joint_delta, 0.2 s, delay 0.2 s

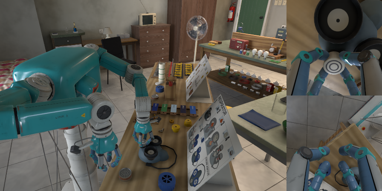R joints 59 100 -57 126 101 -82 -48, 339 -407 225, -1 1 -100, 0 100 1, 26, tips 0 -20 123, 20 0 123, 0 20 123, -20 0 123. L joints 79 -2 -75 61 -105 83 67, 413 -104 71, -1 -1 -100, 98 -17 -1, 27, tips 0 20 122, 21 0 122, 0 -21 122, -20 0 122. Torso joints 459. Base. Camera 535 -865 707, -14 89 -44, 99 14 -2

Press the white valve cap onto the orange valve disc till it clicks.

Rt500500500i500500500m500501500r499500500 L503503503505502503502485t500480488i471500483m500530482r528500483
